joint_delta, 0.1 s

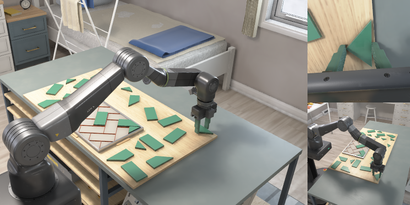R joints 6 74 32 0 74 -91, 784 -142 31, 0 0 -100, 100 -8 0, 48. Torso joints 457. Base. Camera -306 -950 970, 60 61 -52, 73 -68 3

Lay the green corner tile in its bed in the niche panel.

R499495498500508501496
